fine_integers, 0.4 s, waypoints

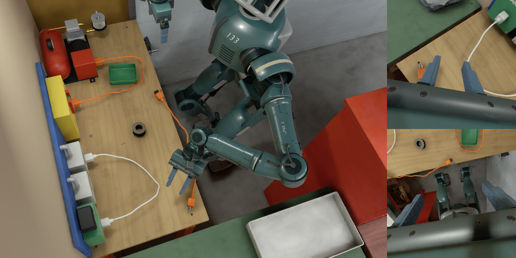R 351 -34 1180, 0 0 -100, 0 -100 0, 110. L 427 408 883, 54 45 -71, 64 -77 -1, 41. Base. Camera 612 732 2099, -24 -38 -90, -93 35 10
35088,-3376,117968,-31407,19,8,11000,42737,40784,88295,-25276,-9072,-10343,4130,0,0,0

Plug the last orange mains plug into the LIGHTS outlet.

35096,-3373,117965,-31408,18,-1,11000,35805,40493,85746,-23106,-12122,-9337,4130,18,-1,-4
